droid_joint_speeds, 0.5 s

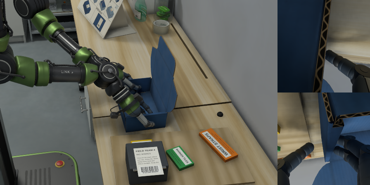R joints -9 -13 89 -50 -54 -45, 503 -219 57, 64 12 -76, -8 99 9, 33, tips 0 -26 145, 12 23 147, -12 24 146. L joints -46 4 62 -61 -77 -6, 506 13 31, 76 -7 -64, 6 100 -4, 3, tips 0 9 142, 12 -11 143, -12 -11 144. Torso joints 731. Base. Camera 222 -1193 922, 19 78 -60, 98 -21 3

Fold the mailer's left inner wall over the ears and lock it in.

[-0.15, 0.37, 0.07, 0.65, -1.03, 0.00, 0.77, 0.000, 0.003, -0.001, 0.000, 0.000, 0.000, 0.000, 0.000, 0.000, 0.00, -0.01, 0.03, 0.00, -0.01, -0.02, 1.00, 0.000, 0.013, 0.011, 0.000, -0.008, 0.004, 0.000, -0.011, 0.007, 0.000, 0.000, 0.000, 0.000]
